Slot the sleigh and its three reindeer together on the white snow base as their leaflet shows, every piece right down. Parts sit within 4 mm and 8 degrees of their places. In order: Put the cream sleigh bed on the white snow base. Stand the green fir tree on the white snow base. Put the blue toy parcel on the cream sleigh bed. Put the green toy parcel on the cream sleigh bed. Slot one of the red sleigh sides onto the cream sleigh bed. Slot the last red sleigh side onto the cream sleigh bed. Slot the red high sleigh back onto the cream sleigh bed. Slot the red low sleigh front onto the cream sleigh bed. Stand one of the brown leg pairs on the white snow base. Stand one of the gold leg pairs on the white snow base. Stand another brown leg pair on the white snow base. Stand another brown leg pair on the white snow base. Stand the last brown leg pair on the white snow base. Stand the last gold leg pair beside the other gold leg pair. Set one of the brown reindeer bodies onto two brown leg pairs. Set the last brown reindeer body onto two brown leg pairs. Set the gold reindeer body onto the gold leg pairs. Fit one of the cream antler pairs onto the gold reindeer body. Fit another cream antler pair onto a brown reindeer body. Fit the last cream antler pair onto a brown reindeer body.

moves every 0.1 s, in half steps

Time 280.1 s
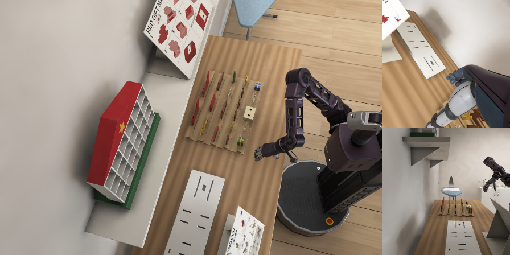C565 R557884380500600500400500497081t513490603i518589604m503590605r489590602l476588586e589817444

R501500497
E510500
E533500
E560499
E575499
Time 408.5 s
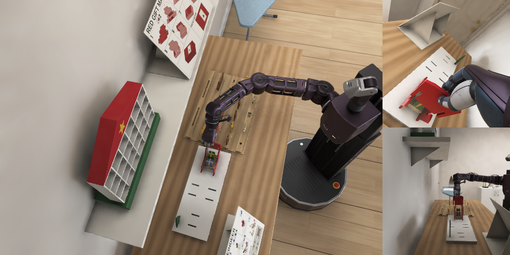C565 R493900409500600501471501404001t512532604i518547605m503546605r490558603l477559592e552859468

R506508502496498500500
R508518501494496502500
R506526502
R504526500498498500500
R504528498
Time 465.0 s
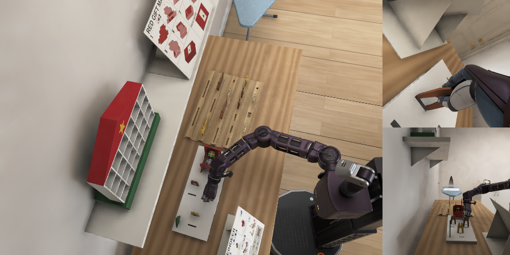C565 R487931346473596492485487402002t513533604i518547606m504546606r490558603l477559592e556884407

hold
R502500499499502503500
R502502499
hold
R502502499
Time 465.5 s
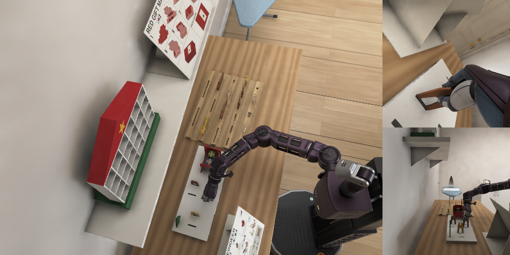C565 R487932347471595492484487402002t513533604i518547606m504546606r490558603l477559592e557885408

R502504499
R503508498
R503508498
R502506496
R501506497
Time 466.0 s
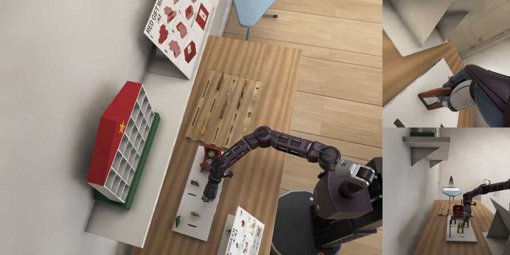C565 R487934346472596492484487402002t513533604i518547606m504546606r490558603l477559592e557886407

R502508499
R502508499
R502504499
hold
hold
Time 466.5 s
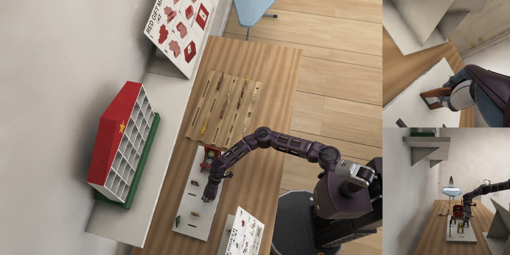C565 R487935346472596492484487402002t513533604i518547606m504546606r490558603l477559592e557887407

Rt497489499i500508500m500509499
Rt497483498m501508499
Rt497483498i499508500m501508499
Rt498492500i500505500m500507500
Rt499502502i500502500m499504501
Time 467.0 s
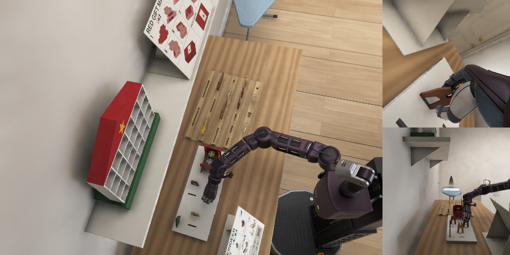C565 R487935347472596492484487402027t509517603i517557606m504557605r490558603l477559592e557887407

Rt500505502m499501501
Rt500505501i500500499
hold
R503500498
hold
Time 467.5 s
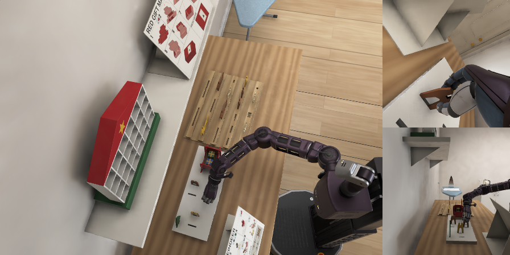C565 R487935346472596492484487402022t509522604i517557605m504557605r490558603l477559592e557887407

hold
hold
R502484499t503499500m500501500
R502468499
R502448499
R505434504500502500500
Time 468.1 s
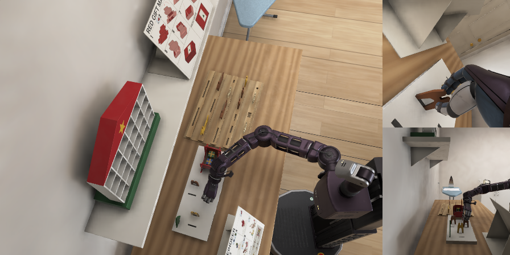C565 R487930347472596492484487402023t512521604i517557605m504557605r490558603l477559592e557884408

R512420528501510502500t501500500e516450542
R523422559502522503500e532446565
R533440591502534503500e555454584
R541466610505540504500e570462588
R544490618507544503500
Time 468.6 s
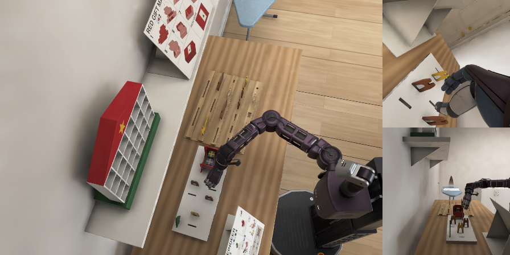C565 R493914364468595501463488408023t513521604i517557605m504558605r490558603l477559592e567872425

R544502618507544503500
R541506617507544503500
R542510619507544503500
R542510622507546503500
R542508619508546502500
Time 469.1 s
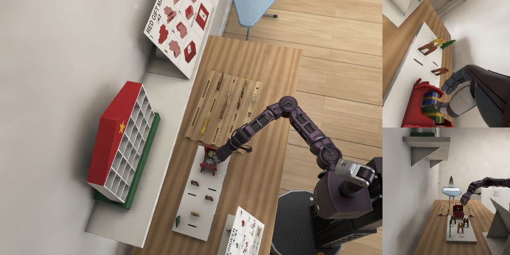C565 R503916396469593519431491428023t513521604i517557605m504558605r490558603l477559592e588871441

R541508617507546500500
R540508620507544500500
R539508621507544500500
R539508621509546499500
R539508621509546499500
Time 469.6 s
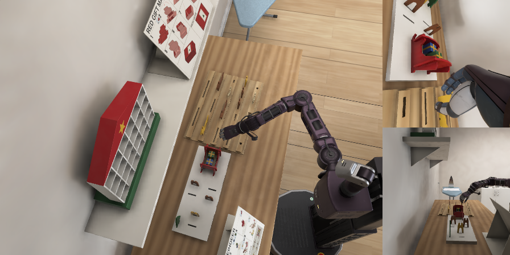C565 R514918428479592535408494461023t513521604i517557605m504558605r490558603l477559592e605870447

R539508621509546499500
R538508619509544499500
R539508621509544496500
R539510621509546496500
R538510619508546497500
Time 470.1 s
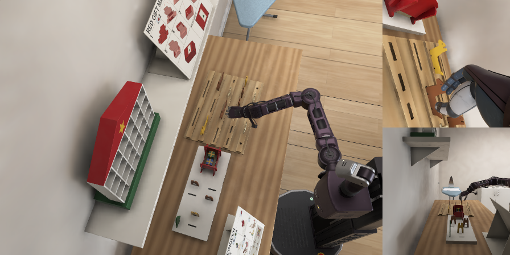C565 R524920460498589546400498499023t513521604i517557605m504558605r490558603l477559592e614869448

R535512616507542496500
R532514604507538496500
R525518580505530497500
R517520556503522498500
R509514528
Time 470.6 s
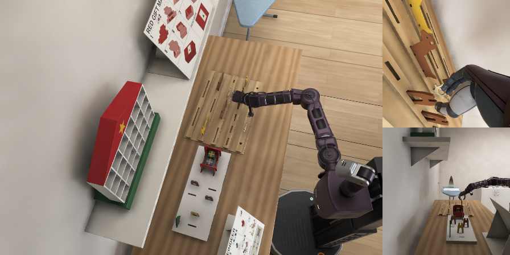C565 R533925484515587547404500530023t513521604i517557605m504558605r490558603l477559592e613870448

R503504508502504499500
hold
hold
hold
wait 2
R498500497
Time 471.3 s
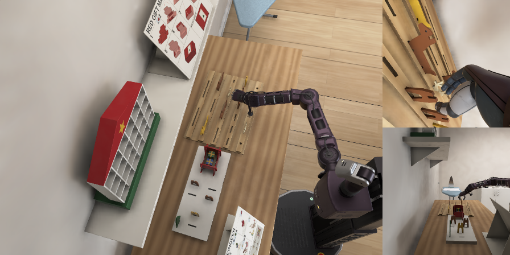C565 R533925486516587547405500531023t513521604i517557605m504558605r490558603l477559592e613870448

hold
hold
hold
R503522498
R505544497
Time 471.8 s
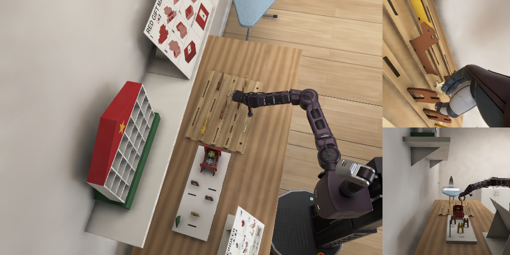C565 R533929485516587547405501531023t513521604i517557605m504558605r490558603l477559592e612871448

R503552498
R501544497
R501526497
hold
hold
hold
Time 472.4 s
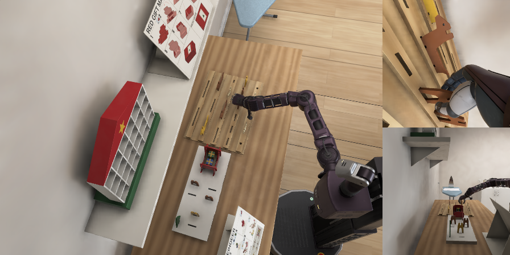C565 R533936485516587547405500531023t513521604i517557605m504558605r490558603l477559592e610873448

hold
Rt501506500i500494500m500494500
Rt501512500i501492500m500491500
Ri501492500m500491500
Ri500493500m500493500
hold
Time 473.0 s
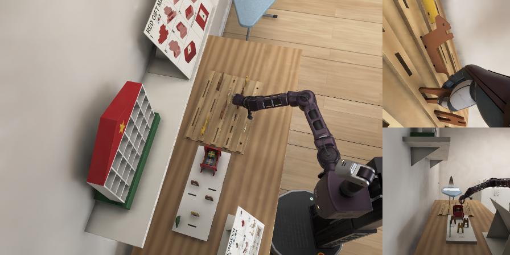C565 R533936485516587547405500531004t514532605i518548606m503548606r490558603l477559592e610873448

Ri499496499m500496499
Rt499504499i499495498m500496498
Rt499506499i500494498m500495498
Rt499509498i500494498m500495497
Rt499511496i500494498
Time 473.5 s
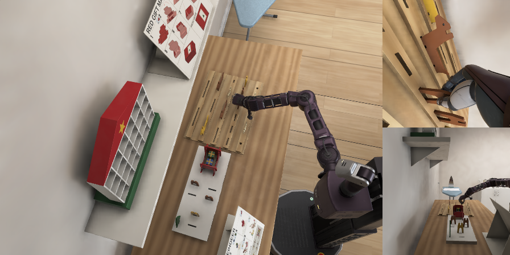C565 R533936485516587547405500531002t513531605i518545605m503545605r490558603l477559592e610873448

Rt499513495
hold
hold
R501488497
R501476497
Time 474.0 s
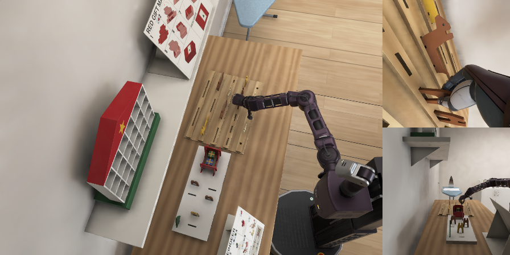C565 R533935485516587547405500531001t512532605i518546605m503546605r490558603l477559592e610872448

R502462499
R501452497
R501430497
R498410494
R489396476500492500500
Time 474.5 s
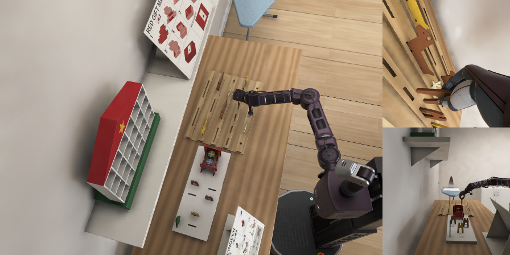C565 R533921485516587547405500531001t512532605i518546605m503546605r490558603l477559592e614870448

R477394453500484500500
R463416421500474500500
R450442398502466499500
R443468384502462499500
R441484381500460500500
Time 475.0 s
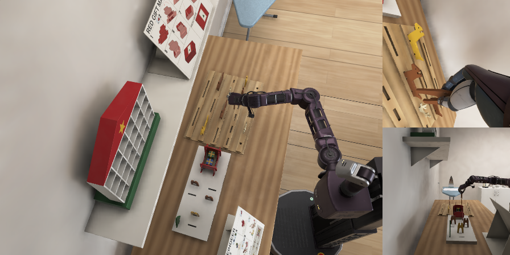C565 R523902465504586550400500508001t512532605i518546605m503546605r490558603l477559592e610868448

R441492381500458500500
R443496381500458500500
R442498380498460501500e445500487
R442498382498460501500e443498483
R441494381500458500500
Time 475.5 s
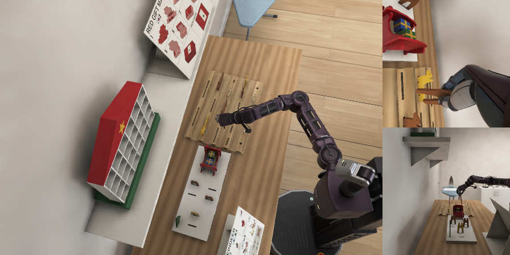C565 R507901435486586548404500472001t512532605i518546605m503546605r490558603l477559592e597869444

R443496381500458500500
R442494380500458500500
R442496380500460500500
R443494384500460500500
R443496384498460501500e430498451
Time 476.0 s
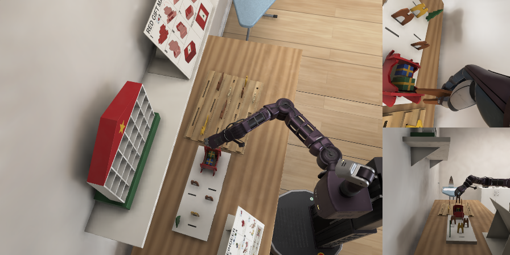C565 R491900405470586541420501440001t512532605i518546605m503546605r490558603l477559592e579870435

R443496384498458501500
R442496382498458501500
R442496382500460500500
R442498382500460500500
R443506381499458503500
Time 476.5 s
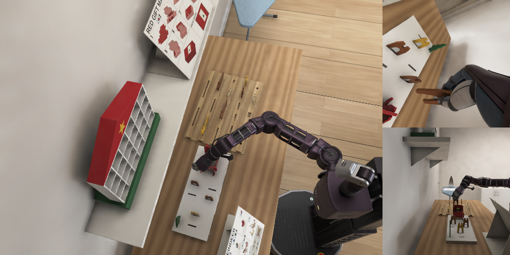C565 R475900375459587527447501415001t512532605i518546605m503546605r490558603l477559592e560870417

R446522389499460503500
R455554405501466502500
R463582424500474500500
R479604454500484500500
R492606481e500552471
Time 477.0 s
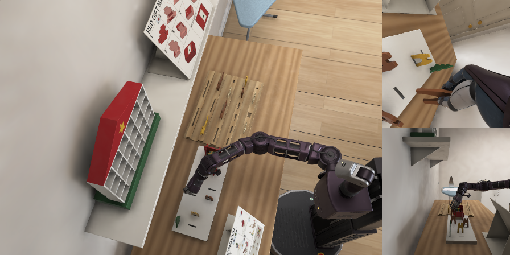C565 R464915352453587514472501404001t512532605i518546605m503546605r490558603l477559592e550879395

R502588499e506542491
R503566501e507532493
R503536498
hold
hold
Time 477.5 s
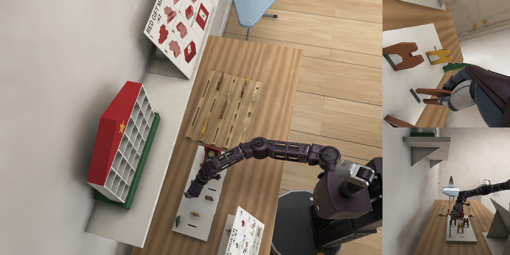C565 R464930352452587514472501404001t512532605i518546605m503546605r490558603l477559592e551885393

hold
hold
hold
R503496501
hold
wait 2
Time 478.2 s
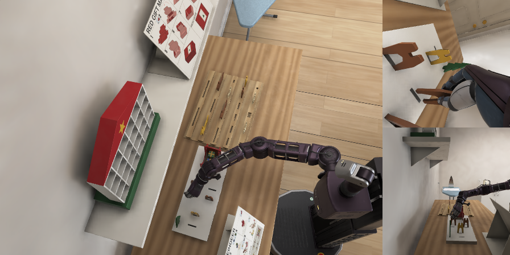C565 R464929353452587514472501404001t512532605i518546605m503546605r490558603l477559592e551885393

R503508501496500498500
R503516501493500497500
R503514501
R502504499499498498500
hold
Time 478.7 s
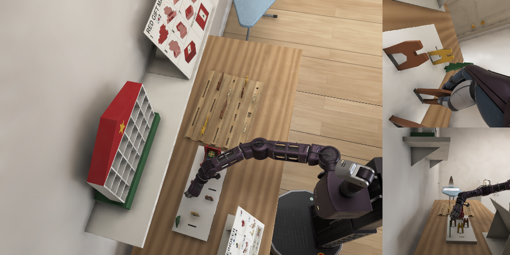C565 R464932353454588512473498404001t512532605i518546605m503546605r490558603l477559592e551887393

R503498498500500500500
hold
hold
hold
R500498500
hold
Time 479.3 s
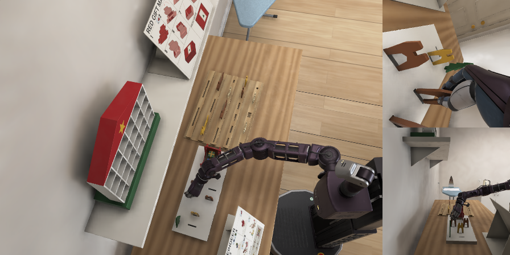C565 R464932353454588512472498404001t512532605i518546605m503546605r490558603l477559592e551887393

R500498500
hold
hold
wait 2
R505500497
hold
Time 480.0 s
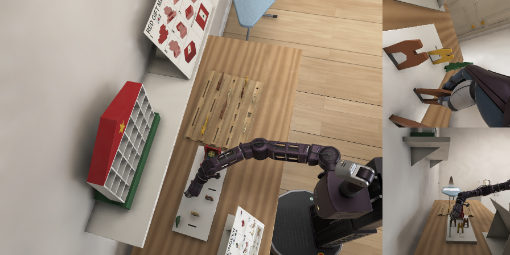C565 R464932353454588511472498404001t512532605i518546605m503546605r490558603l477559592e551887393

hold
hold
R502500499501502497500
hold
hold
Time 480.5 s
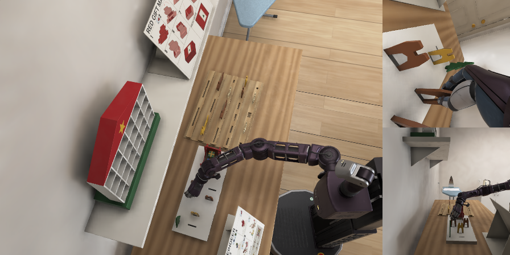C565 R464932353455589512471498404001t512532605i518546605m503546605r490558603l477559592e551887392

R503500498
R502502499
R502506499
R502506496
R503508498
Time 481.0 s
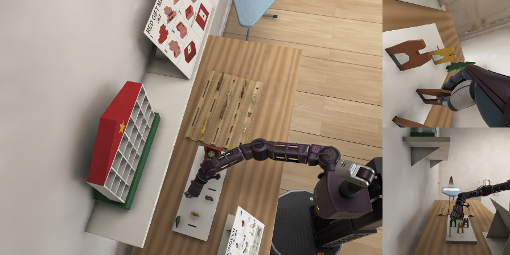C565 R464933353455589512471498404001t512532605i518546605m503546605r490558603l477559592e551887392

R502506499
R502506499
R502506499
R502508499
hold
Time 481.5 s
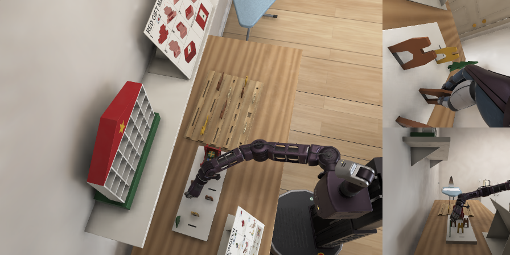C565 R464936353455589512471498404001t512532605i518546605m503546605r490558603l477559592e551889391

R503502498
hold
hold
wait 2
Rt498493500i500507500m500507500
Rt497484498i499508500m500508499
